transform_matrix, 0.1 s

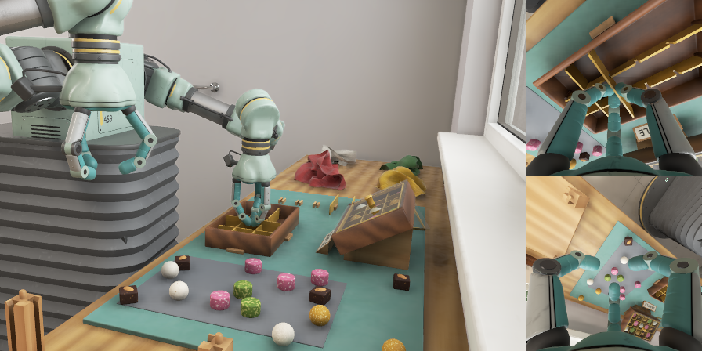R 318 -420 230, 0 1 -100, 0 100 1, 44, tips 0 -30 132, 26 15 132, -26 15 132. L 430 -10 53, -2 2 -100, 9 100 1, 2, tips 0 10 147, 6 -5 147, -8 -5 147. Base. Camera 676 -999 384, -22 95 -22, 97 23 4
right matrix: -1.000 0.000 0.004 0.318 0.000 1.000 0.008 -0.420 -0.004 0.008 -1.000 0.230; gripper: 0.044; thumb: 0.000 -0.030 0.132; index: 0.026 0.015 0.132; middle: -0.026 0.015 0.132
left matrix: -0.996 0.087 -0.017 0.430 0.087 0.996 0.016 -0.010 0.018 0.014 -1.000 0.053; gripper: 0.002; thumb: 0.000 0.010 0.147; index: 0.006 -0.005 0.147; middle: -0.008 -0.005 0.147
base: 0.000 0.000 0.000

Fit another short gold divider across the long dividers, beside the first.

right thumb: 0.000 -0.031 0.133
left matrix: -0.996 0.086 -0.016 0.430 0.086 0.996 0.016 -0.011 0.017 0.014 -1.000 0.050; gripper: 0.000; thumb: -0.001 0.003 0.144; index: -0.002 0.000 0.142; middle: -0.002 -0.001 0.144
